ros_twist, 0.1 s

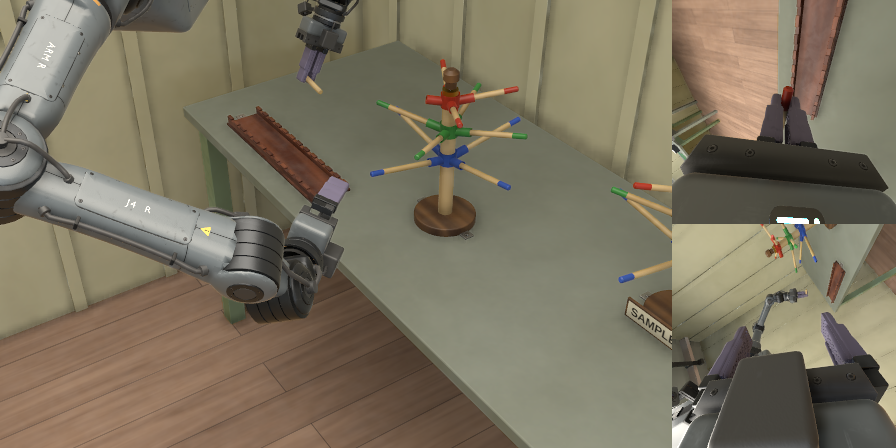R 309 -307 411, 11 98 -18, -33 -13 -93, 94. L 139 471 216, -33 -36 -87, 76 45 -47, 10. Base. Camera 494 -1316 1156, -13 79 -59, 99 14 -3

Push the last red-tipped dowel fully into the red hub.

right_twist: {linear: {x: 0.000, y: 0.000, z: 0.000}, angular: {x: 0.00, y: 0.00, z: 0.00}}
right_gripper: {position: 0.094}
left_twist: {linear: {x: 0.143, y: -0.210, z: 0.121}, angular: {x: -0.20, y: 0.30, z: 1.26}}
left_gripper: {position: 0.000}
cmd_vel: {linear: {x: 0.000, y: 0.000}, angular: {z: 0.00}}
